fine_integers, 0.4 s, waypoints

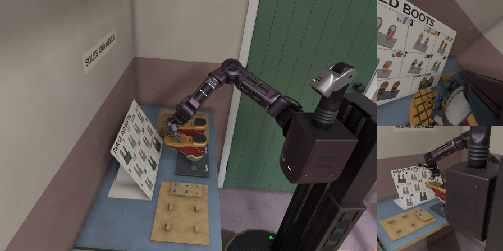R 544 -285 962, 0 0 -100, 46 -89 0, 3, tips 15 28 90, 15 49 91, 6 37 53, -8 35 47, -18 34 43. Base. Camera 585 691 1676, -10 -82 -56, -100 8 6
54361,-28539,96166,30504,7437,-4,268,1471,2772,9025,1542,4854,9140,574,3745,5295,-835,3471,4737,-1814,3415,4337,0,0,0

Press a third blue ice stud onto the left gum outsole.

54584,-28364,94939,30141,7492,140,0,1593,3436,8761,1662,4188,8823,575,3701,5322,-864,3442,4790,-1782,3418,4340,-12,1,0
